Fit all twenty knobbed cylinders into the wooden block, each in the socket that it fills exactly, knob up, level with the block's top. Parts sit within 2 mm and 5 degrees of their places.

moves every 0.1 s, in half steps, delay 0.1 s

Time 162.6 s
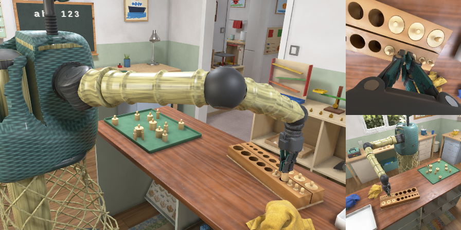C521 R622653507502600499543498410004e537552438

R499500504
R498498509
hold
hold
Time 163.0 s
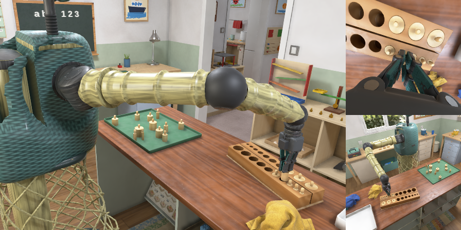C521 R622653508502600499543498410004e537552438

hold
R499500504
R496502507
R496506507
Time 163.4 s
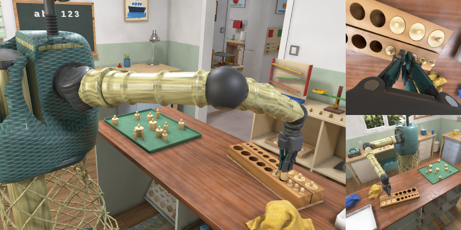C521 R621652508502600499543498410004e537552438

R499508504
R500508503
R502510501
R502510501
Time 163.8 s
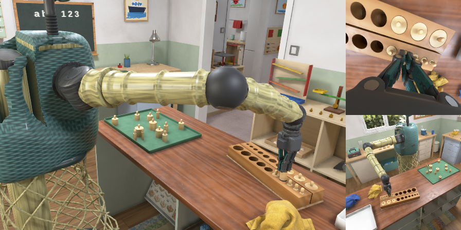C521 R621653509502600498543498410004e537552439

R502512501
R502516501
R502520501
R503524500
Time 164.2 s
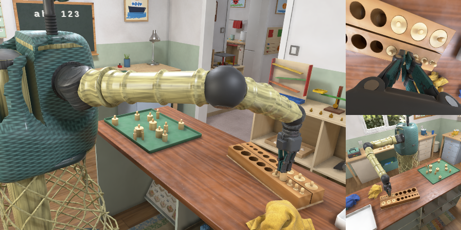C521 R621654509503600498543497410004e537552439

R503520500
R503518500
R502516501
R502514501
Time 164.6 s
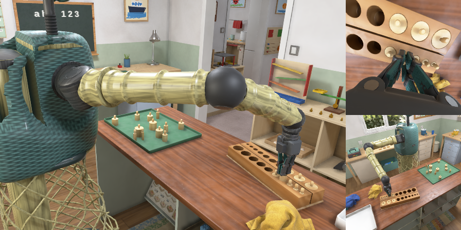C521 R621658508502600498543498410004e538553440

R503514503
R503516503
R502518501
R502522501499500502500
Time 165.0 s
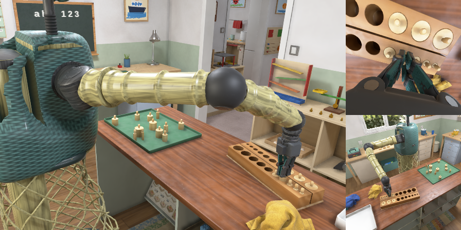C521 R621659508502600499543498410004e538554440

R502524501
R503526500
R503526500
R502520501
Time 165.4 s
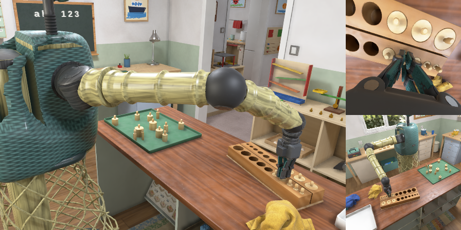C521 R621662508501600499543499410004e539555442

hold
hold
R502504504
hold
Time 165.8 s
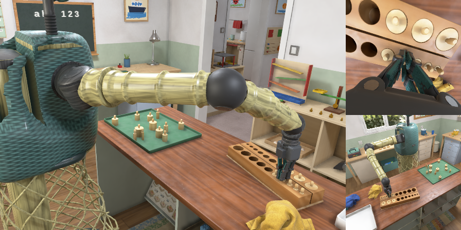C521 R621663508501600498543498410004e539555442

hold
hold
R502502504
hold
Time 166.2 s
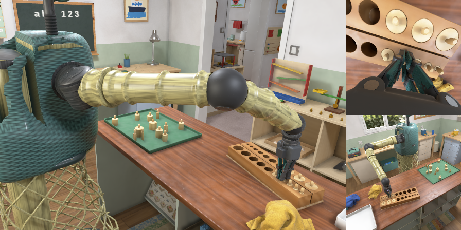C521 R621663508501600498543498410004e539554442

hold
hold
hold
hold
hold
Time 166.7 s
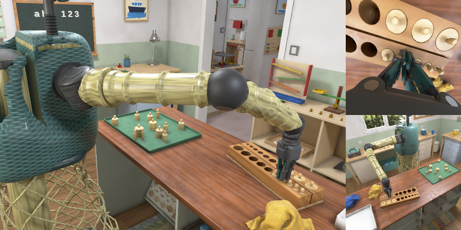C521 R621663508501600498543498410004e539554442

hold
R500502503500500500518
hold
hold
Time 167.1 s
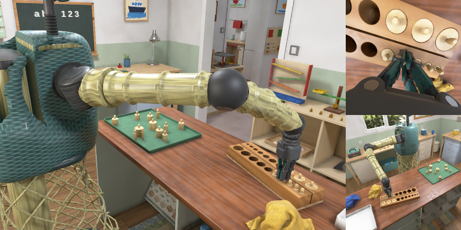C521 R621663508501600498543498410021e539554442

hold
hold
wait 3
R502504501
hold
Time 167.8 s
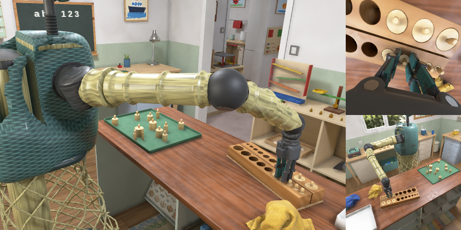C521 R621663508501600498543498410024e539554442

hold
hold
R503490500
R503474500
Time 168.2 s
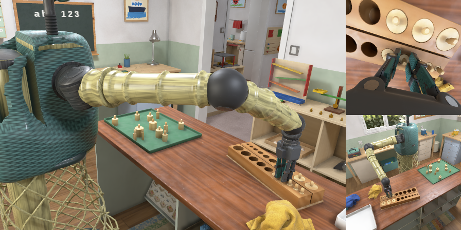C521 R621662508501600498543498410024e539554441

R499450502
R495436506
R486446519
R471466539e484488476
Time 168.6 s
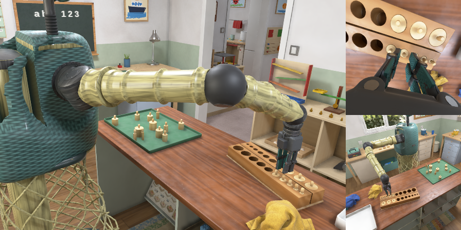C521 R620651508501600499543498410024e537551439

R455486561e489494482
R440498578e494492492
R433500585e497488500
R431500588e499486504
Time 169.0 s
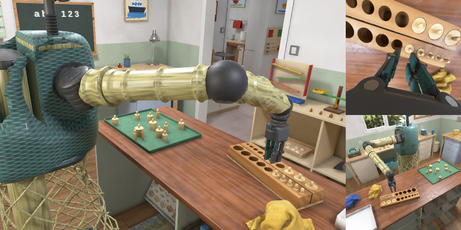C521 R607648524501600498543498410024e538547441

R431500588e501484508
R429502587e502484513
R431502585e504482520
R435504584e504482522
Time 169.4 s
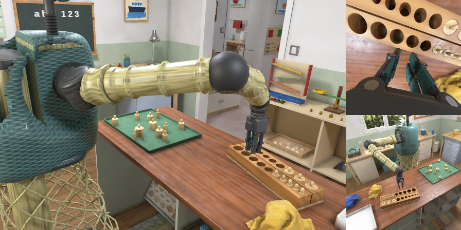C521 R591647543501600498543497410024e540542450

R436504582e506482527
R435506581e508482533
R433506582e508480542
R431502585e507478546
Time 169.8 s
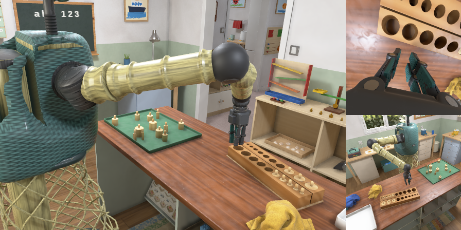C521 R578648559501600498543498410024e543540459

R429500587e506476551
R431502585e506478553
R435504584e505478558
R433504585e504478562
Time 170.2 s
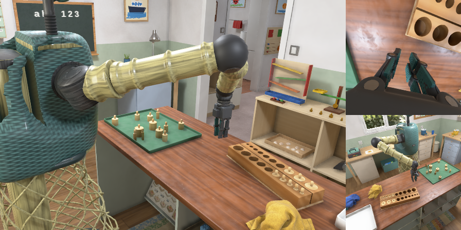C521 R562647578501600498543498410024e546536474

R432504584e502478565
R431502585e499478568
R431504585e496480571
R432504584e495482573
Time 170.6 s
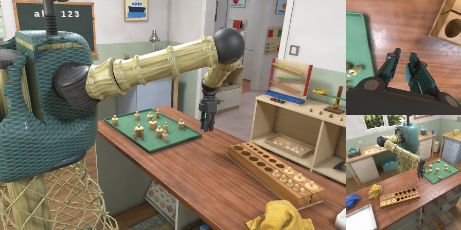C521 R545648599501600498543498410024e547532498

R433502585e492482573
R433504585e490484576
R431504585e487486576
R432502587503500500500e481484579
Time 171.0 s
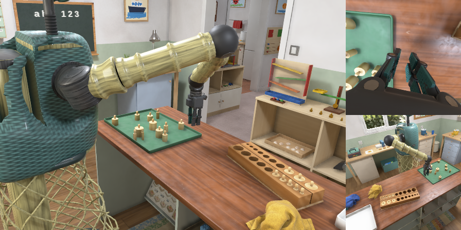C521 R529648618501600498543498410024e545531518

R432502587e478486579
R432504584e477490581
R432504584e473492583
R433504585e469492581
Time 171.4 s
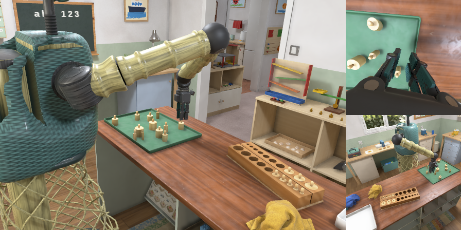C521 R514648636501600499543499410024e540531538

R431504585e467494580
R431502585e463492579
R433504585e460496579
R433504585e457498577
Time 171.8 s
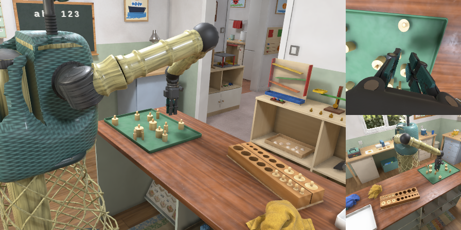C521 R500648653501600499543499410024e534532553

R433504585e454502577
R431504585e451502574
R431504585e448502572
R431502585e445504572
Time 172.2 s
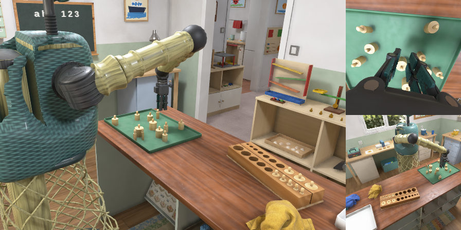C521 R483648674500600499543499410024e521537576

R437504581e446504565
R444506573e448502556
R454516558e459508544
R467528543
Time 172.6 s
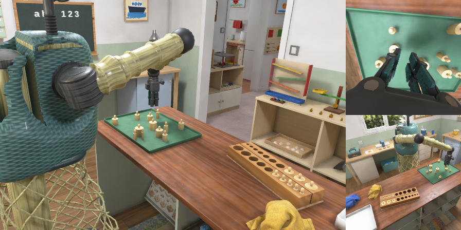C521 R470649689500600499543499410024e510542590

R485546524
R495556512
R499548504e500514503
R502532501e501502498
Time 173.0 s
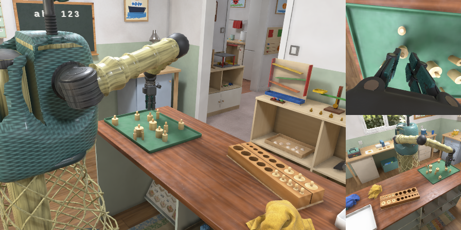C521 R467658693501600499543499410024e507548594

R503518500e500490497
hold
hold
hold
hold
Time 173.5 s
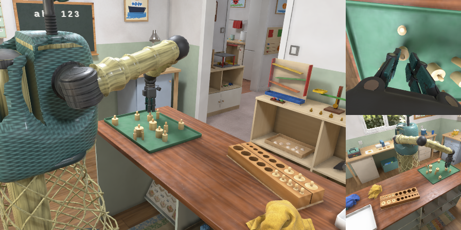C521 R467660692501600500543499410024e507549595

R502510504
R500516506
R500526503
R502530501
R502526501
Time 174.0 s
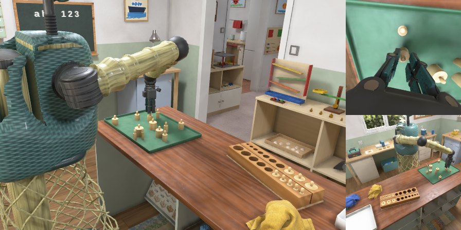C521 R467664693501600499543499410024e507552596

R503518503
R500512503
hold
R502504501
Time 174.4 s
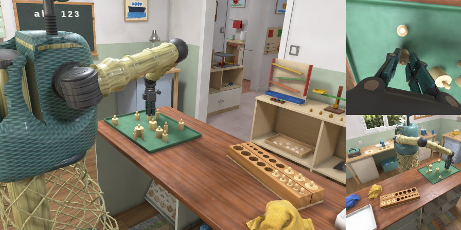C521 R467667693501600500543499410024e506553596

hold
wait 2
R502504501500500500476
hold
hold
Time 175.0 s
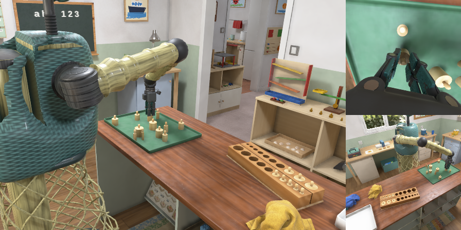C521 R467667693501600500543499410021e506553596

hold
R503494503e506484490
R503478503
R511458494
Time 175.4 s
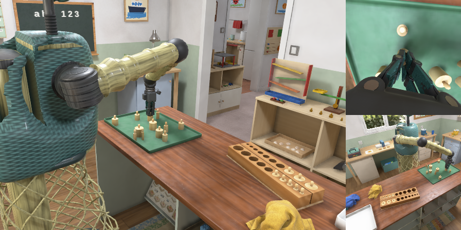C521 R467665693501600500543500410005e507552596

R523438480e523442464
R541432462
R559444445
R571458434e553444421
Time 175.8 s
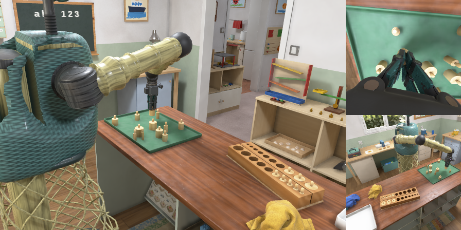C521 R472654688501600500543500410005e512544589

R576470428e555454415
R579480428e552460416
R580486427e548464415
R581494425e545470415
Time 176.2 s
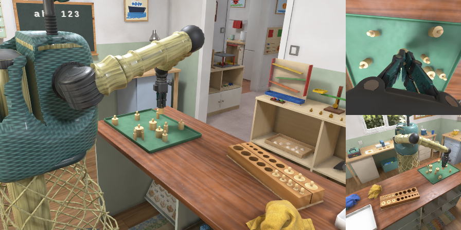C521 R490645671501600500543500410005e527535568

R581498425499500502500e544472411
R581500425e539476412
R580502424e535480411
R580502427e532482411
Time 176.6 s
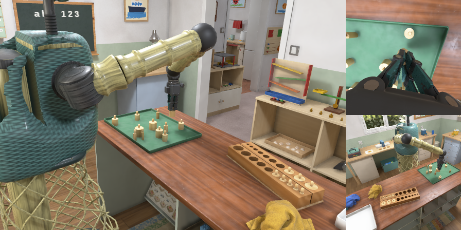C521 R508644653500600500543500410005e536532549

R580502427e531484407
R580504427e526486409
R577504427e522488411
R580504427e519488408
